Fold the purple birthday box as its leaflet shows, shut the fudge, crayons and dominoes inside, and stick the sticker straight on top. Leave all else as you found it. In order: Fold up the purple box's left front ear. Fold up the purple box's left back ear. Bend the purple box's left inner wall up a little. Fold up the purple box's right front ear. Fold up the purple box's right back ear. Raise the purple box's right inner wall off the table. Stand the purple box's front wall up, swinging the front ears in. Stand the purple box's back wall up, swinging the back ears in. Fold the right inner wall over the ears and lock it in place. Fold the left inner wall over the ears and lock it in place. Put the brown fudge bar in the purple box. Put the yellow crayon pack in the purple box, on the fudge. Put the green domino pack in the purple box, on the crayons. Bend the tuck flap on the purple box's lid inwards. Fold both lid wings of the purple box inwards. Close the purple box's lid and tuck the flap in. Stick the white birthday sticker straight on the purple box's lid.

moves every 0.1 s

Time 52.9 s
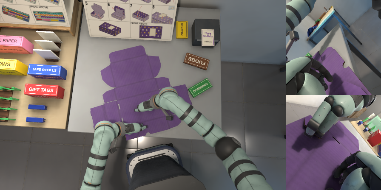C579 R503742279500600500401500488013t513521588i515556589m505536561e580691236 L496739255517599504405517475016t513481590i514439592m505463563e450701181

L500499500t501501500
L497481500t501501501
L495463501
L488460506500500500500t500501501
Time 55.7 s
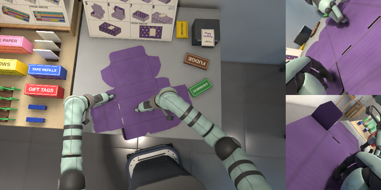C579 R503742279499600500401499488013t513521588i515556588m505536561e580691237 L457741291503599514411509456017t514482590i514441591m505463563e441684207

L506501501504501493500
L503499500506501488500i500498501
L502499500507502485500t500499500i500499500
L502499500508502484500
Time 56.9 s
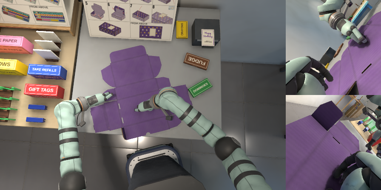C579 R503742279500600500401500488013t514520588i515556588m505536561e580691237 L461731292536588529418545465020t512484590i514439592m505463563e441686206

L525486506496505502500t503494499
L529492507493507505500t504495500
L530500507491508508500
L528507506490508510500t504500503
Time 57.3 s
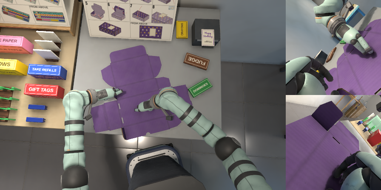C579 R503742279499600500401499488013t513521588i515556588m505536561e580691237 L472727294529594516411533469010t514473586i514439592m505463563e444682212

L525511505491508511500t503505505
L523513505493507511500t501507505
L521514505496504508500t500505502
L519518505498502504500t499504501
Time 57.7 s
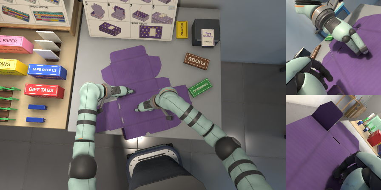C579 R503742279499600500401499488013t513521588i515556588m505536561e580691236 L482734296517598505405518475017t516481591i514439592m505463563e452675221

L513518505t499503500
L508514503
L503507500t498501500
L500500500
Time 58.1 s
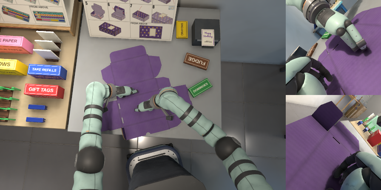C579 R503742279499600500401499488013t513521588i515556588m505536561e580691236 L485739297516599504405517475019t515483590i514439592m505463563e460666229

L497486503
L495471505
L490465500t499500500
L484465494t500499500
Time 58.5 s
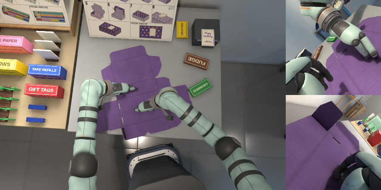C579 R503742279499600500401499488013t513521588i515556588m505537561e580691236 L481727298516599505405516475020t513483591i514439592m505463563e453673223

L478474485
L472487475
L468496470
L467501469t500499499
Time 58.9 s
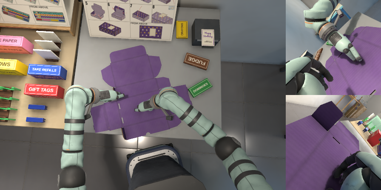C579 R503742279499600500401499488013t513521588i515556588m505537561e580691236 L469722287516599505405517475019t514483591i514439592m505463563e441681211

L468505470
L468509471
L467513473
L467515475
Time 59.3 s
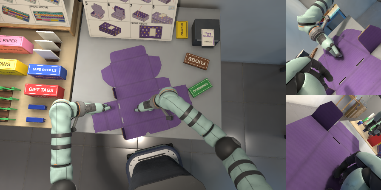C579 R503742279499600500401499488013t513521588i515556588m505536561e580691237 L455727274516599505405517475018t514482590i514439592m505463563e433686199

L468516476
L469516476
L477512482
L490504493
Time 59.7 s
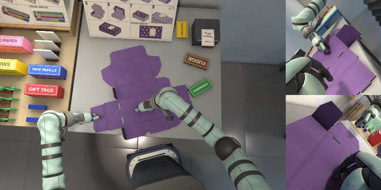C579 R503742279500600500401500488013t513521588i515556588m505536561e580691237 L443733265517598505405517475018t514482590i514439592m505463563e428687191

L498500499
hold
hold
L502507501499500503500
L503520503498500506500
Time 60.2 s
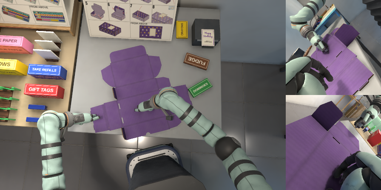C579 R503742279500600500401500488013t513521588i515556588m505536561e580691237 L443734265515599504404515475018t514482590i514439592m505463563e428687191

L504522503498500507500
L504516502499500506500
L505509502
L506502502500500499500
